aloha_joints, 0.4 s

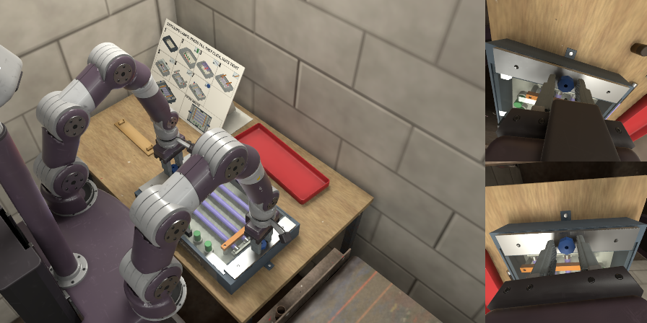R joints 1 18 39 102 0 20 -98, 393 -193 79, 0 0 -100, -99 -14 0, 39. L joints 2 20 36 106 0 18 96, 386 202 79, 0 0 -100, 99 14 0, 39. Torso joints 771. Base. Camera -128 -682 1241, 45 48 -75, 73 -68 -1
[0.040, 0.351, 0.620, 1.847, 0.003, 0.320, 1.668, 0.41, 0.010, 0.321, 0.686, 1.776, -0.009, 0.352, -1.716, 0.41, 0.771, 0.000, 0.000, 0.000]

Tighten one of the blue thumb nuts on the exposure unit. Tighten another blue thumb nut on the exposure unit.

[0.041, 0.351, 0.620, 1.847, 0.003, 0.320, 1.855, 0.18, 0.010, 0.321, 0.686, 1.777, -0.007, 0.351, -1.907, 0.18, 0.771, 0.000, 0.000, 0.000]
